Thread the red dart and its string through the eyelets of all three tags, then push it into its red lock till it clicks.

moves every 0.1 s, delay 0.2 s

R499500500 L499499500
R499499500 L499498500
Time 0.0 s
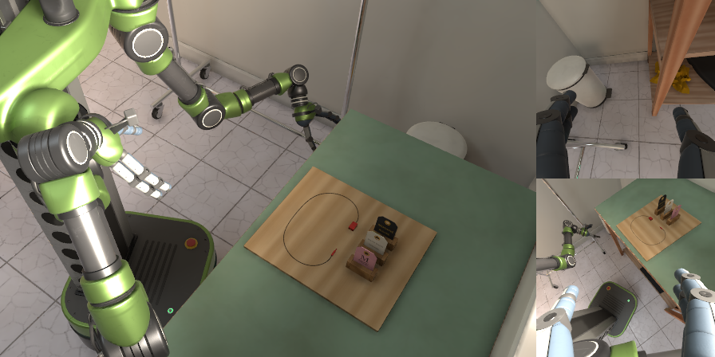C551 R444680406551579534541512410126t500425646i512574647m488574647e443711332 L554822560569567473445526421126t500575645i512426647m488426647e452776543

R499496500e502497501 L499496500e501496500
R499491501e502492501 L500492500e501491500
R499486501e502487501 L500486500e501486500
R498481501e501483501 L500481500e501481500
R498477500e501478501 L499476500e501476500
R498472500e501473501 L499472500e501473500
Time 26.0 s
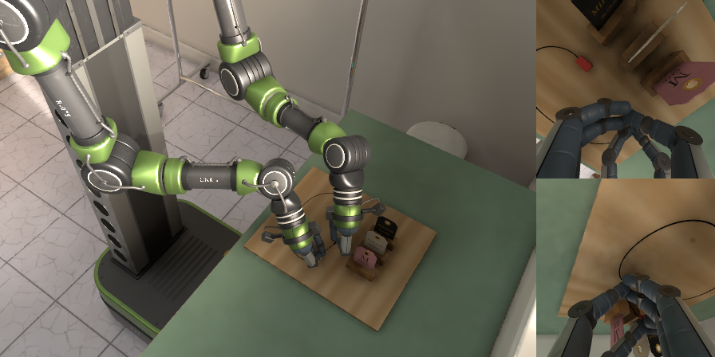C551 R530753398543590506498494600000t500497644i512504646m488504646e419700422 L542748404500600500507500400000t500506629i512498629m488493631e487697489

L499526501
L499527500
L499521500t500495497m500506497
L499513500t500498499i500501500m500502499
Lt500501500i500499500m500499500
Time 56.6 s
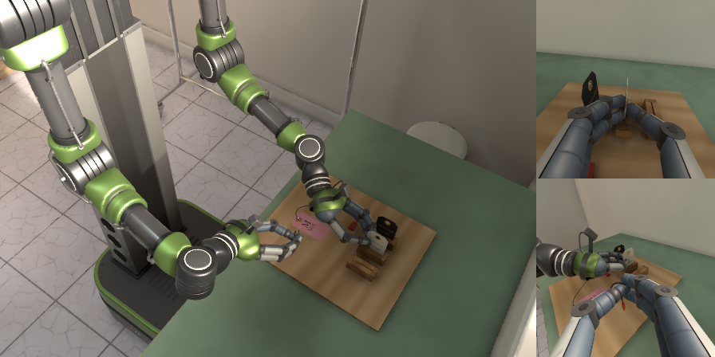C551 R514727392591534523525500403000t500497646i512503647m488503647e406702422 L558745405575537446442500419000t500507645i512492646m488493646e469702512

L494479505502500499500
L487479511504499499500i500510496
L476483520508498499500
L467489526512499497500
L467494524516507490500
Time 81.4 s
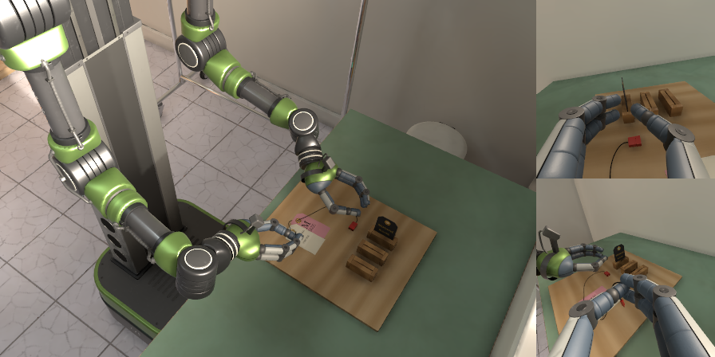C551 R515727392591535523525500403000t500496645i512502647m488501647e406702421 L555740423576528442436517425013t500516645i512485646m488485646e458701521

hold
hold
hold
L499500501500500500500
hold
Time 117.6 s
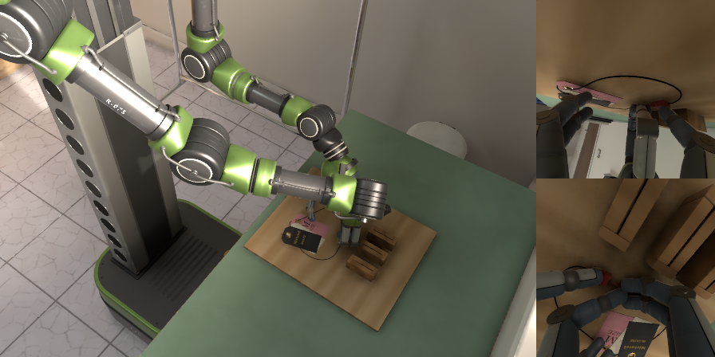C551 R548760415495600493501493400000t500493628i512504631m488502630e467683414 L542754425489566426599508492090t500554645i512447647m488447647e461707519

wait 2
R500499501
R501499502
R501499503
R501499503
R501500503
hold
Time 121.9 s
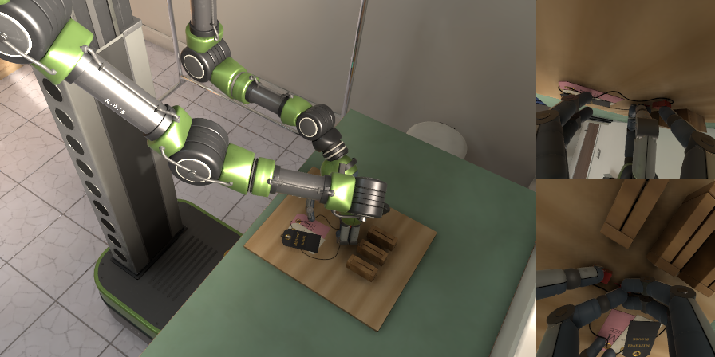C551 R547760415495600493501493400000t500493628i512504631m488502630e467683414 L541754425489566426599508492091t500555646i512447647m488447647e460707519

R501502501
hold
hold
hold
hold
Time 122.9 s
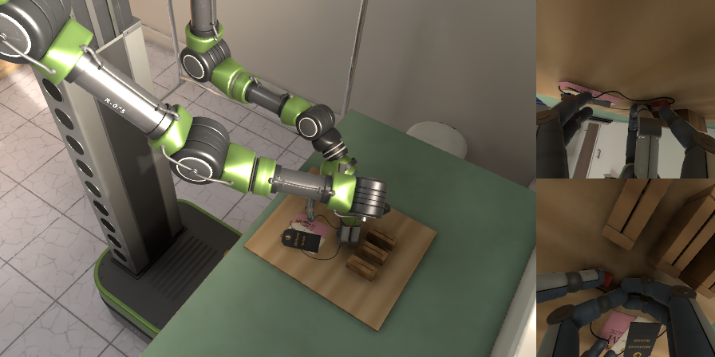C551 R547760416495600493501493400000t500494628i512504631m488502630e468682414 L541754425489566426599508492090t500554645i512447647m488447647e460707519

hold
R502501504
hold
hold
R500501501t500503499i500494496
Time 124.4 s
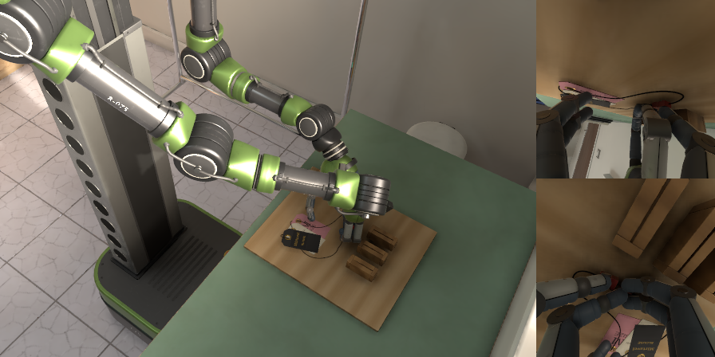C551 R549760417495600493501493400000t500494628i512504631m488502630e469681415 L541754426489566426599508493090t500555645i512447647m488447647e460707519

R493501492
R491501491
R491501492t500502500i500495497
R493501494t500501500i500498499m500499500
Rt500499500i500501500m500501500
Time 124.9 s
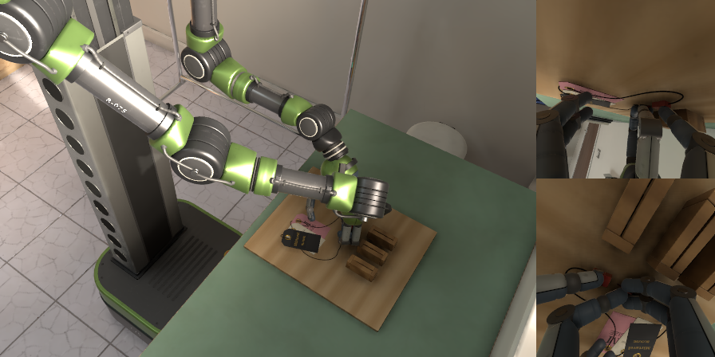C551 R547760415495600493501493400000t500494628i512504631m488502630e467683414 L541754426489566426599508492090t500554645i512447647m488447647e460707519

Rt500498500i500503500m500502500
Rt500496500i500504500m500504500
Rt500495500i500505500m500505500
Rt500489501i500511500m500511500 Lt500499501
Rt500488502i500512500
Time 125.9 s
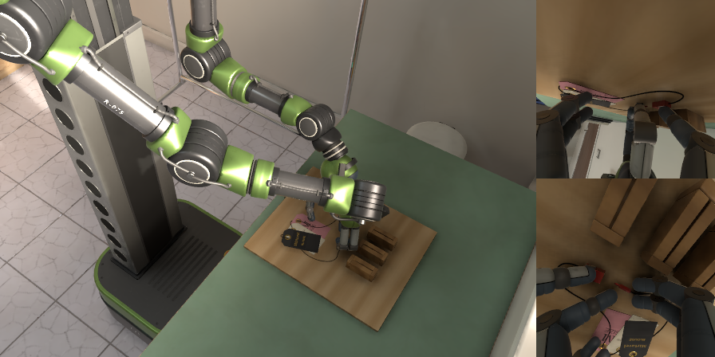C551 R547760414495600493501493400017t500481628i512516631m488515630e466683413 L541754426489566426599508493090t500554646i512447647m488447647e460707519

R499499501
R498496501
R498493499t500496504
R497489498 Lt500498500
R496487496t500501501
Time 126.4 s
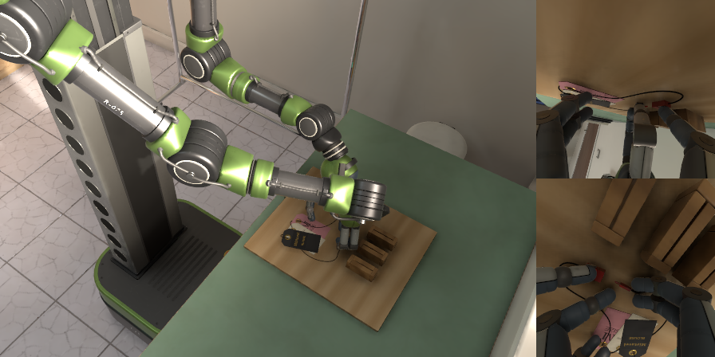C551 R546759414495600493501493400020t500478631i512515631m488515631e466684413 L541754426489566426599508493090t500554646i512447647m488447647e460707519

R496487495t500506498 Lt500499500
Rt500507498
Rt500505498
R499498499t500503499
hold
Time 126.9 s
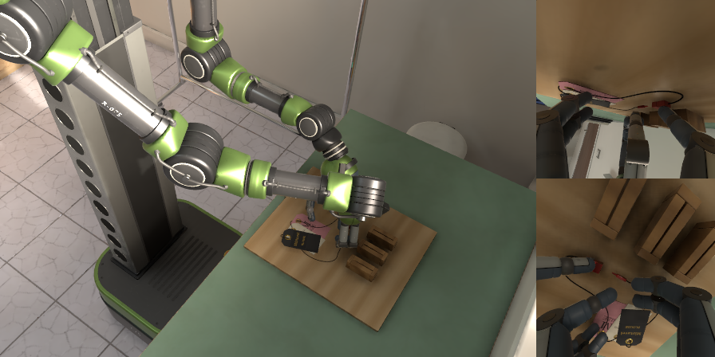C551 R545755412495600493501493400015t500483630i512515631m488515631e464686413 L541754426489566426599508493090t500554645i512447647m488447647e460707519

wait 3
R500503500502503498500
R500506500504506497500
R500509500505508495500
R500510500505509495500
R500510500504507496500
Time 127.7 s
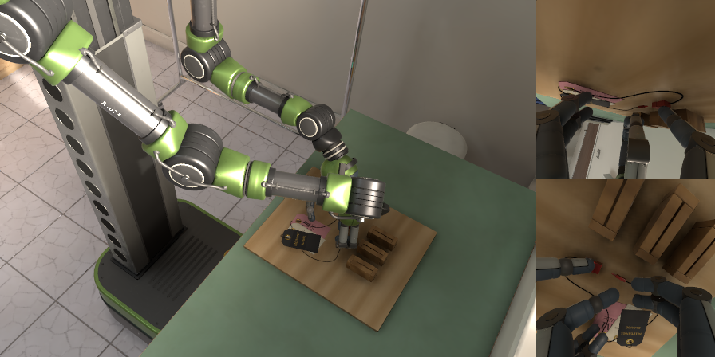C551 R546756412496600496497495400014t500484630i512515631m488515631e463687412 L541754426489566426599508492090t500554645i512447647m488447647e460707519

R500509500
R500508500
R499506500
hold
R499503500
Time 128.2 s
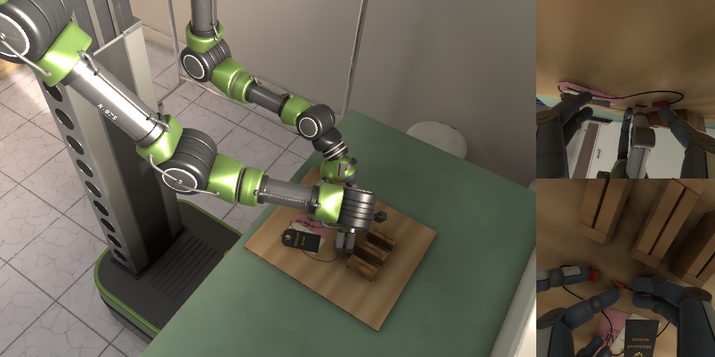C551 R546759412500600500490500401014t500484630i512515631m488515631e461688412 L541754426489566426599508493090t500554645i512447647m488447647e460707519

hold
hold
Rt500503501i500495500m500496500
Rt500504501m500495500
Ri500494500m500495500
Rt500505500i500494499m500495499
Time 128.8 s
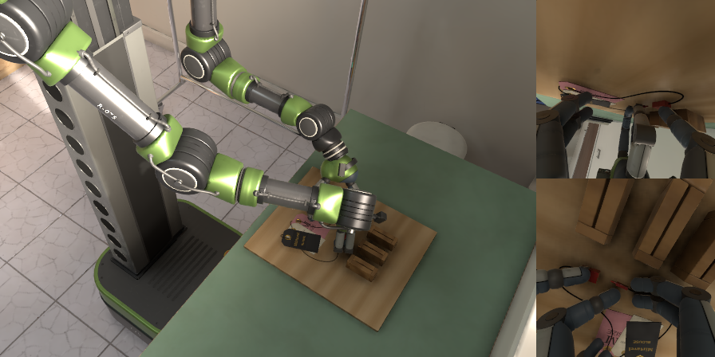C551 R546760413501600500490500401009t500486629i512512631m488513631e461688412 L541754426489566426599508492090t500554645i512447647m488447647e460707519

Rt500505500i500494499m500495499
Ri500495500m500495500
Rt500504500m500495500
Rt500500501i500499500m500501500
Rt500501499i500499498m500500499
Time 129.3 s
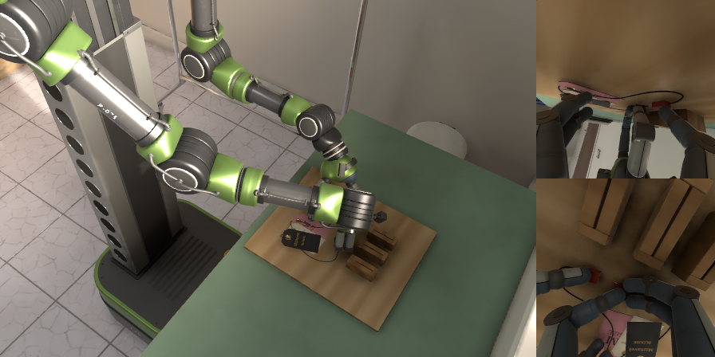C551 R546760413501600500490500401000t500491629i512506631m488506630e461688412 L541754426489566426599508492090t500554645i512447647m488447647e460707519

Rt500502499i500498498m500500499
Rt500503498i500497498m500498499
Rt500503499
hold
hold
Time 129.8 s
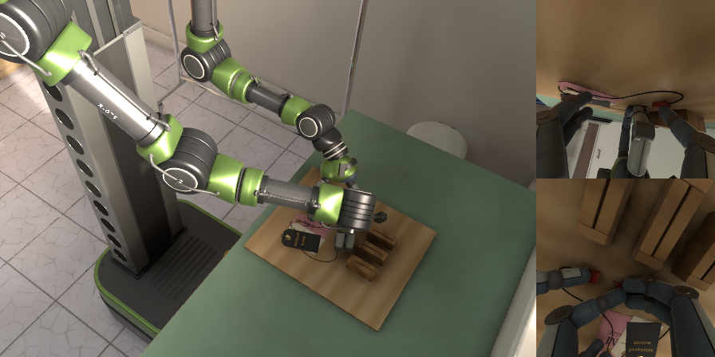C551 R546760413501600500490500401000t500492628i512506630m488505630e461688412 L541754426489566426599508492090t500554645i512447647m488447647e460707519

Lt500498501
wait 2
R499501499499497500500t500504498i500496498m500499499
R499500500499494499500
R501499501498490497500
R502498503497486496500m500499500
R504498504496484495500
R504498505496483495500
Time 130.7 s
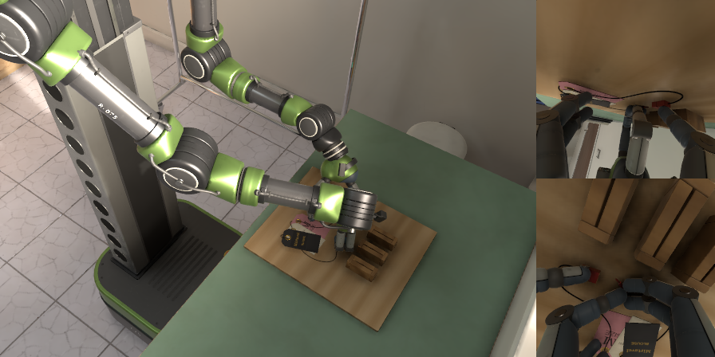C551 R546760413502600499496499400000t500493628i512506631m488504629e461688412 L541754426489566426599508493090t500554646i512447647m488447647e460707519

R504499504496485496500 Lt500499500
R503499503497488497500
hold
R501499501
hold
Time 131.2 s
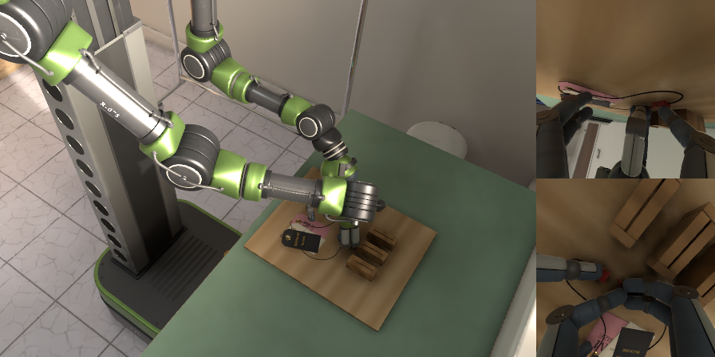C551 R548760414508600495516493402000t500493628i512506631m488504629e463687414 L541754426489566426599508493090t500554645i512447647m488447647e460707519

hold
hold
R499500500
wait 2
R497500499501500501500
R495499498502501502500
R493499497503502504500
R491499497504502506500
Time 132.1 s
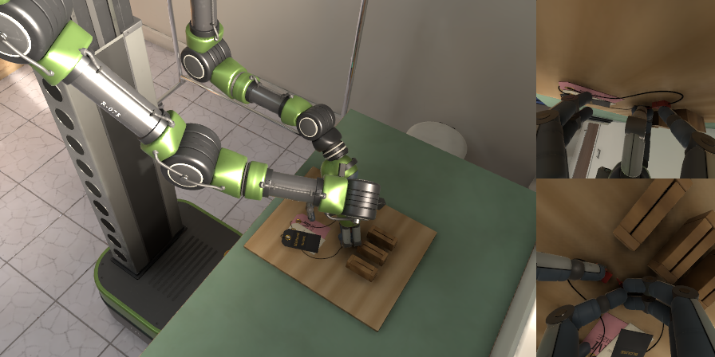C551 R548760414508600495518493402000t500493628i512506631m488504629e463687414 L541754426489566426599508492090t500554645i512447647m488447647e460707519

R491499497504502506500
R492500498504502505500
R494501498502502504500
R497502499
R498502500
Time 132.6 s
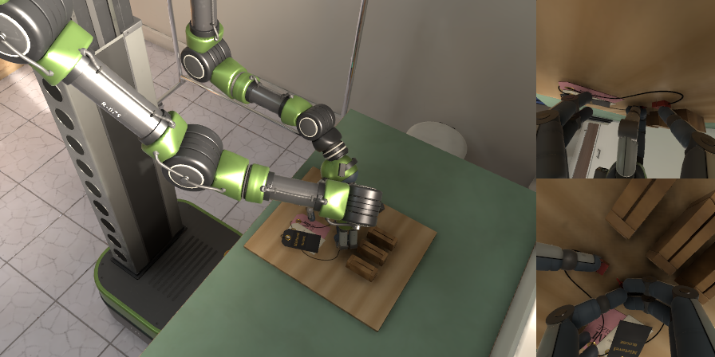C551 R545759413502600500516499401000t500493628i512506631m488504629e464685412 L541754426489566426599508492090t500554645i512447647m488447647e460707519

R499502500
hold
hold
hold
Rt500508496i500492496m500496498
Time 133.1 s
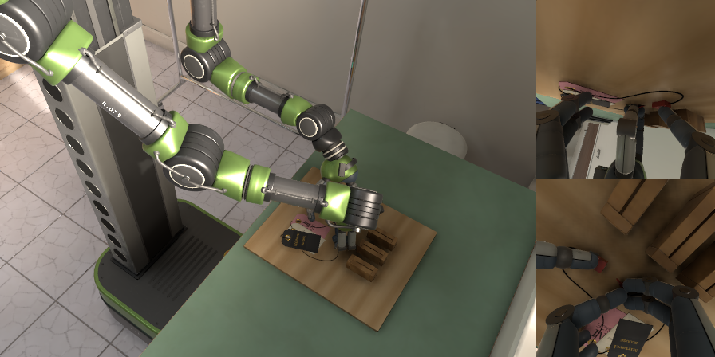C551 R545760413500600500515500401000t500493628i512506630m488504629e464685412 L541754426489566426599508492090t500554645i512447647m488447647e460707519

R499502500t500513491i500488493m500491495
Rt500515489i500486491m500490493
Rm500491494
Ri500485491
hold
Rm500494496 Lt500498501
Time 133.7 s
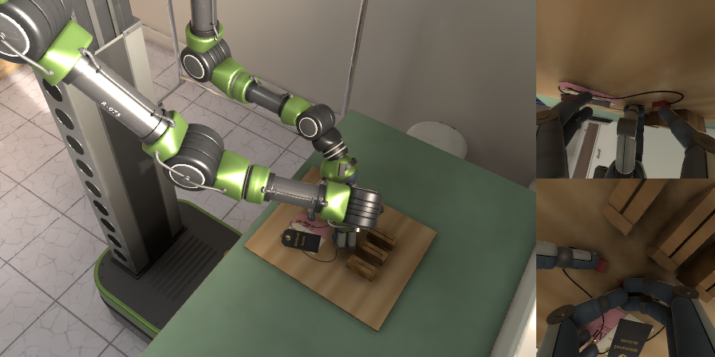C551 R545760413500600500515500401000t500494628i512506631m488500627e464685412 L541754426489566426599508492090t500554645i512447647m488447647e460707519

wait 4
R499501500t500508495i500492496m500497498
Rt500501500i500499500m500499500
Rt500498500i500501500m500501500
R499500500t500497500i500503500m500503500
R499499500500504500500t500496500i500505500m500504499
R498498500500509500500t500492501i500510501m500511501
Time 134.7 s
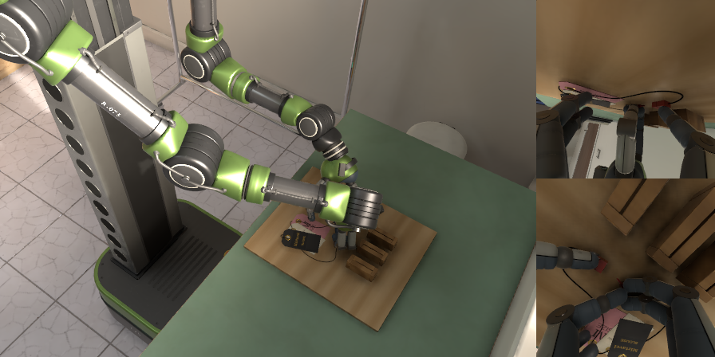C551 R545760413500600500515500401000t500493628i512506631m488501628e464685412 L541754426489566426599508493090t500554646i512447647m488447647e460707519

R498496500500516500500t500494501i500510501m500511502
R497495500501520500500t500495501i500506500m500510502 Lt500499500
R497495500500521500500i500501500m500506502
R497495500500518500500
R498497500500512499500
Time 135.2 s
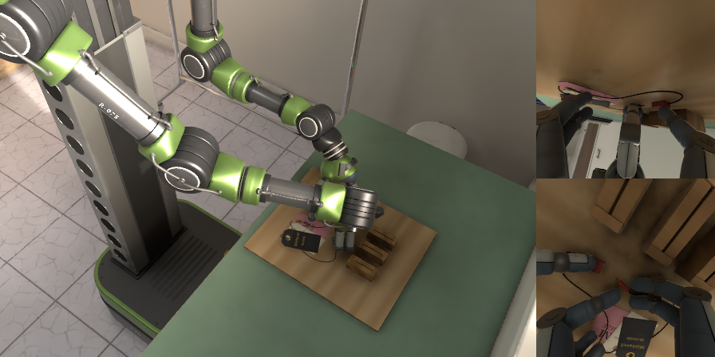C551 R544759413500600500498500400012t500485629i512516631m488513629e460689412 L541754426489566426599508493090t500554646i512447647m488447647e460707519

hold
hold
hold
hold
hold
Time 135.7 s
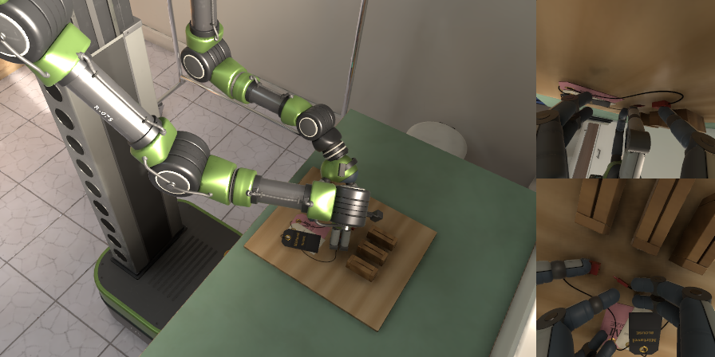C551 R544758413501600500485500401013t500484629i512515631m488515630e457691413 L541754425489566426599508493090t500554645i512447647m488447647e460707519

hold
R500501499500495501500
R500503499500491501500
R500504499
R500504499
R499504500
R499503500500499500500
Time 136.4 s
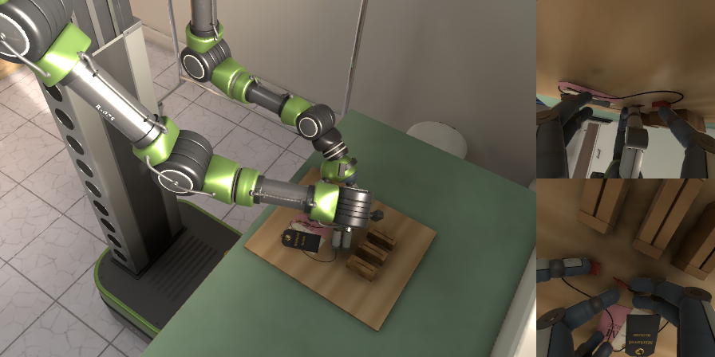C551 R544759413500600500492500400013t500484629i512515631m488515630e459689412 L541754425489566426599508493090t500554645i512447647m488447647e460707519

R499503500
Rt500499501 Lt500499501
hold
hold
Rt500503501i500495500m500495500
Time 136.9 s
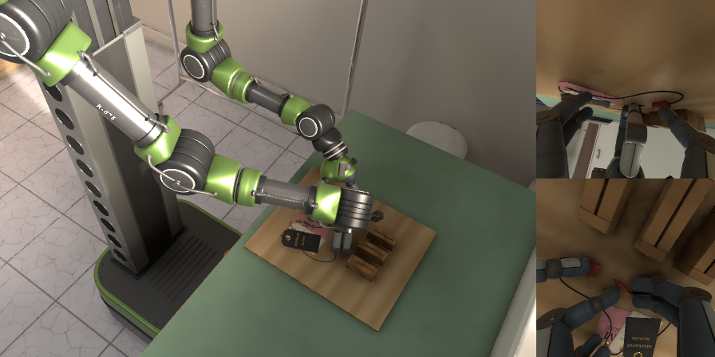C551 R544760413500600500493500400013t500485628i512515631m488515630e460689412 L541754426489566426599508492090t500554646i512447647m488447647e460707519

hold
Rt500504501i500495500
Rt500504501i500495500m500495500
Rt500504501i500495500m500495500
Rt500504501i500495500m500495500 Lt500498500
Rt500504500m500496500
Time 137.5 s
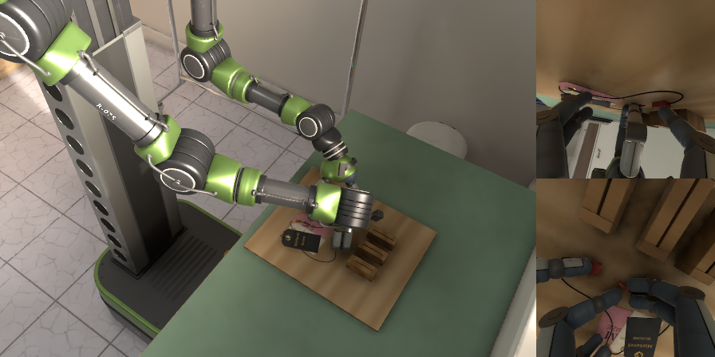C551 R544760414500600500493500400004t500488629i512509631m488509631e460689412 L541754426489566426599508492090t500554646i512447647m488447647e460707519

Rt500505500i500497500
Rt500501500i500499500m500499500
Rt500501499i500498498m500499499
Rt500502499i500497498m500498499
hold
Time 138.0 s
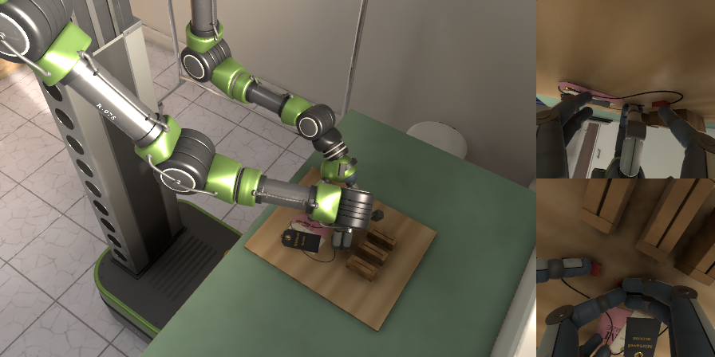C551 R544760413500600500493500400000t500492629i512505631m488504631e460689412 L541754426489566426599508492090t500554645i512447647m488447647e461707519

hold
hold
hold
hold
hold
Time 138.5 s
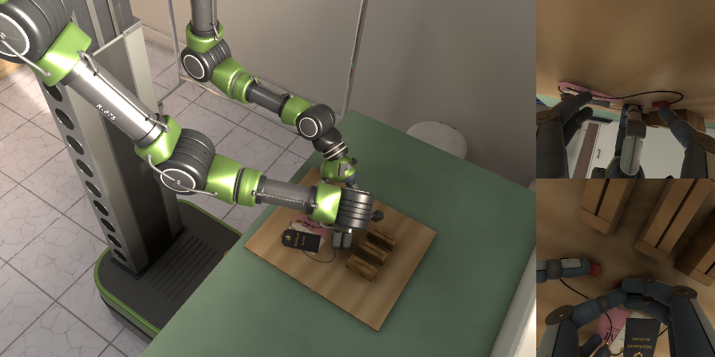C551 R544760413500600500493500400000t500493628i512504630m488503630e460689412 L541754426489566426599508492090t500554646i512447647m488447647e460707519

hold
Lt500499501
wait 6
Lt500499500
hold
hold
R499501499500499500500
R500500500499497499500
R501499500499494498500
R503498501498491496500
R504498501497487495500i500497499m500499499
R506499502496484493500m500498499
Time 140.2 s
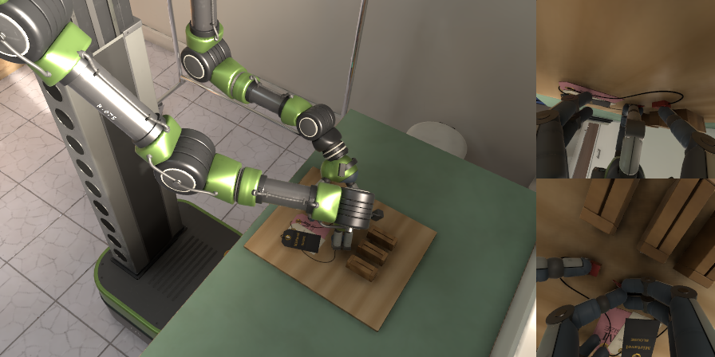C551 R545760413502600499498499400000t500493628i512504630m488503630e460689412 L541754425489566426599508492090t500554645i512447647m488447647e460707519

R507499502496481493500t500502499i500496498
R508500502496481492500i500497498
R506500501497484493500
R504500501497488495500
R502500500t500503499m500498499
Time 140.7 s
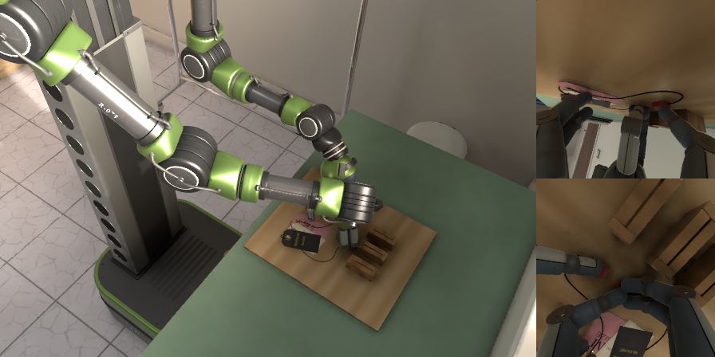C551 R548760414512599495521493402000t500493628i512504630m488503630e461688414 L541754426489566426599508492090t500554645i512447647m488447647e460707519

R501500500499496499500t500503498i500496498
hold
Rt500504498m500497499
hold
Rt500505497i500495497m500496498
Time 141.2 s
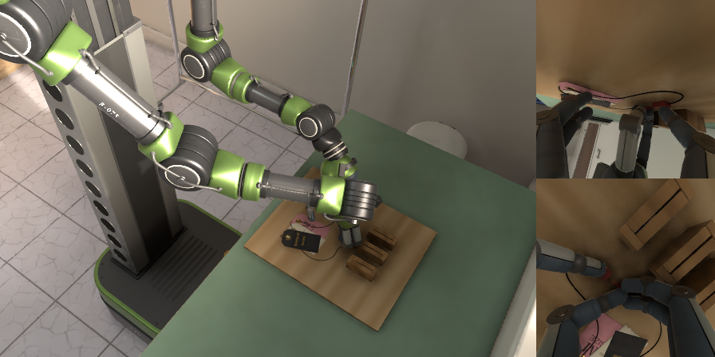C551 R549760414514599495527491404000t500493628i512504631m488502630e461688414 L541754425489566426599508492090t500554645i512447647m488447647e460707519

Rt500506497i500494497
Rt500506496i500493496m500496497
Rt500507496m500496497
Rt500507495m500495497
Rt500508495i500492495
Rm500495497
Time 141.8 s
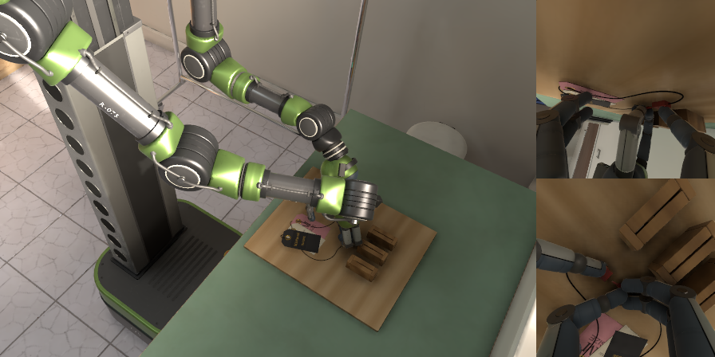C551 R549760414514599495527491404000t500494628i512504631m488501629e461688414 L541754426489566426599508492090t500554645i512447647m488447647e460707519

hold
R499500500499501500500t500509494i500491495m500495497
R499500499498503502500
R499500499495505504500t500510493i500490494m500494496
R499499499493507506500 Lt500498501
R499499499493507506500t500511492i500489493
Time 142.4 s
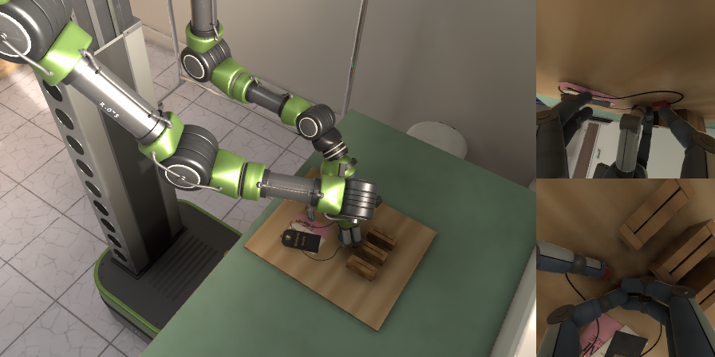C551 R548760414512599493525490404000t500494628i512504631m488500629e462687414 L541754426489566426599508492090t500554645i512447647m488447647e460707519

R499499500495506504500m500493496
R499499499497504503500 Lt500499501
Rt500512491i500488492m500493495
hold
Rt500513490i500487492m500492494
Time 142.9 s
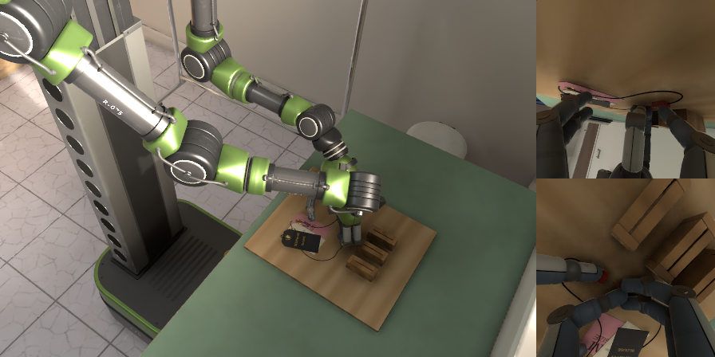C551 R548759413506599485519485403000t500494628i512503630m488499629e464686415 L541754426489566426599508493090t500554646i512447647m488447647e460707519

R499500500
Rt500514489 Lt500499500
hold
Rt500515489i500486491m500491494
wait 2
R500500501
R501500502
R502500503
R502500503
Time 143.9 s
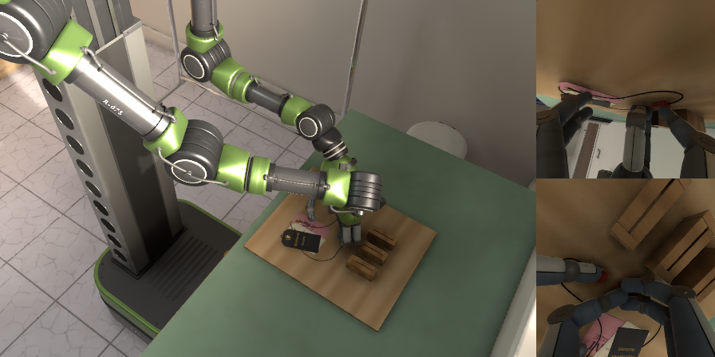C551 R548760414505599485518485403000t500494628i512504630m488498628e464686416 L541754426489566426599508493090t500554646i512447647m488447647e460707519

R502500503
R501500503 Lt500499500
R501500503
R501500503
hold
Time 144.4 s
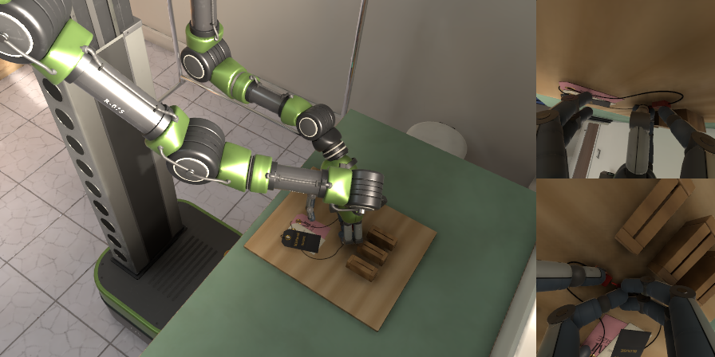C551 R549760415505599485518485403000t500494628i512504630m488498628e465685416 L541754426489566426599508493090t500554645i512447647m488447647e460707519

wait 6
R500500501
R500500502 Lt500499501
R501500503
R501500503
R501500503
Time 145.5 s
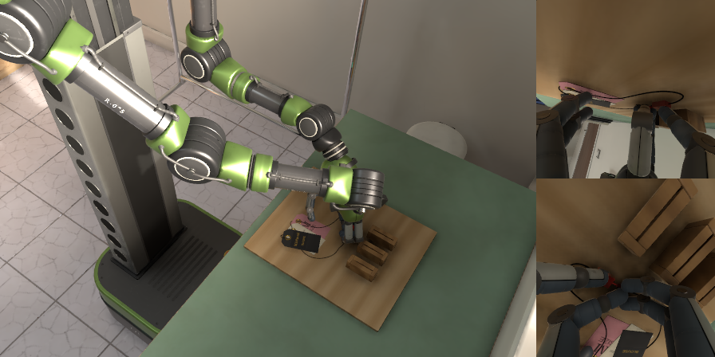C551 R549760415505599485518485403000t500494628i512504630m488498628e466684416 L541754425489566426599508493090t500554645i512447647m488447647e460707519

R501500503 Lt500498501
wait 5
Lt500498500
hold
hold
R500500502
R499500503
hold
R500500504
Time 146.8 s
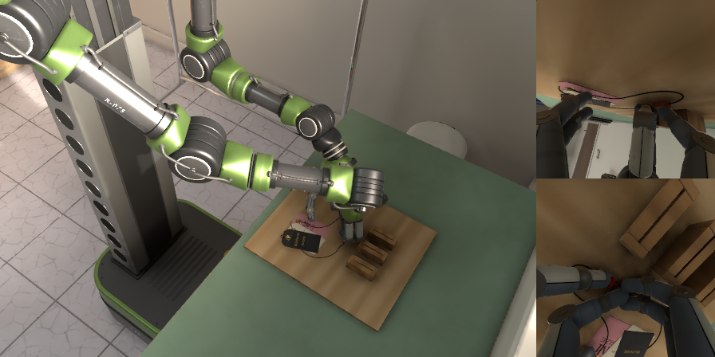C551 R550760416505599485518485403000t500495628i512504630m488498628e466684416 L541754425489566426599508493090t500554645i512447647m488447647e460707519

R500500505
hold
R500500505
hold
hold
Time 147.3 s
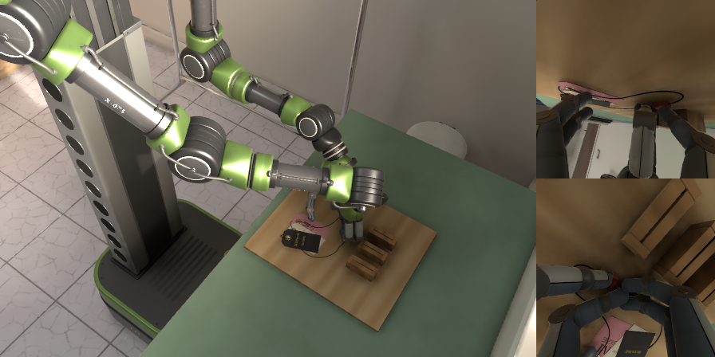C551 R550760416505599485518484403000t500495628i512505630m488499628e466684417 L541754426489567426599508493090t500554645i512447647m488447647e460707519

hold
hold
Lt500498501
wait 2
R500500504
R500500505
R501500506
R501500507
hold
R501500507
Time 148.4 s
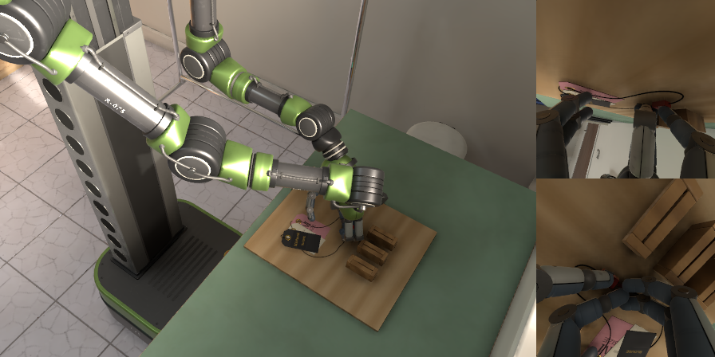C551 R550760417505599485518484403000t500495628i512505630m488499629e466684417 L541754426489567426599508493090t500554646i512447647m488447647e460707519

Ri500483490
hold
hold
hold
hold
hold
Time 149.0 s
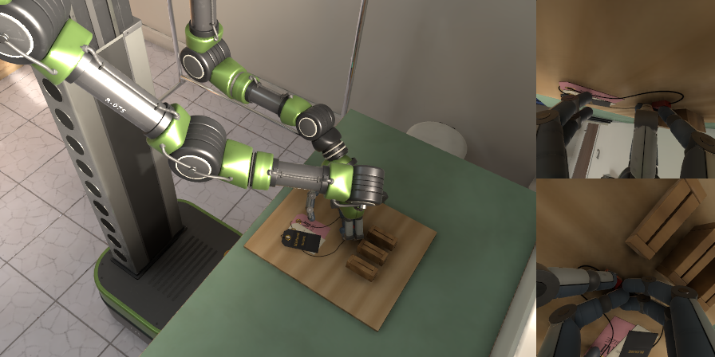C551 R550760417505599485518485403000t500495628i512505630m488499629e466684417 L541754426489567426599508493090t500554646i512447647m488447647e460707519

hold
R501500505
hold
R502500506
hold
R502500506
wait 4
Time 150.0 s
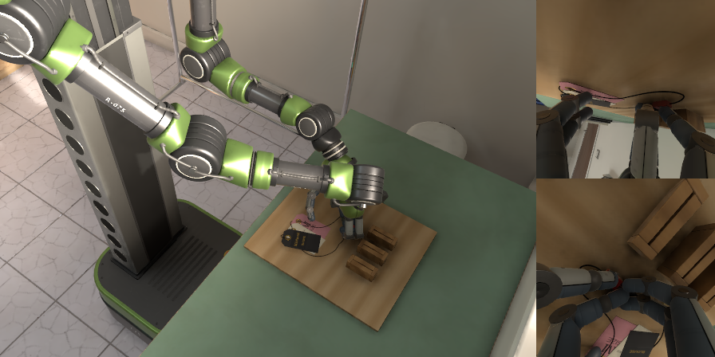C551 R550760418505599485518485403000t500495628i512505630m488499629e466684417 L541754426490567426599508493091t500555645i512447647m488447647e460707519

hold
Lt500496501
Lt500496501
Lt500496501
Lt500496500
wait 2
R501500503
R500500501
R500500499 Lt500496501
R499500498
R499500496
R498500496
R498500496
hold
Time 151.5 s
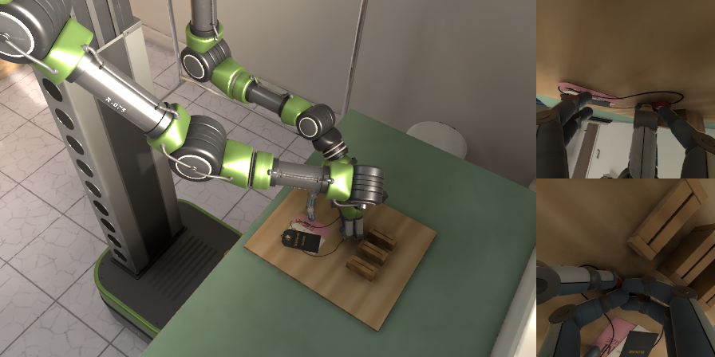C551 R550760418505599486519485403000t500495628i512504630m488498628e466684417 L542754426489566426599508493090t500554645i512447647m488447647e460707519

hold
hold
Lt500497502
hold
hold
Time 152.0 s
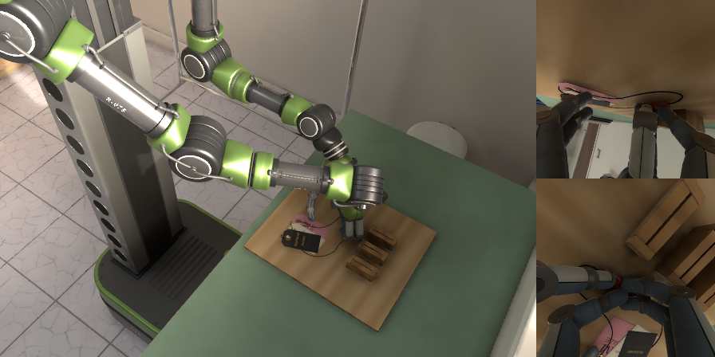C551 R550760417505599485519485403000t500494628i512504631m488498628e466685417 L542754426489566426599508492089t500553646i512447647m488447647e460707519

Lt500497501
hold
Lt500498500
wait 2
R499500499t500508495i500492495m500495497 Lt500498500
R499499500t500501500i500499500m500499500
Rt500498500i500501500m500501500 Lt500498500
R499498500500500499500t500499500m500500499
R499496499t500498500i500502500m500501499
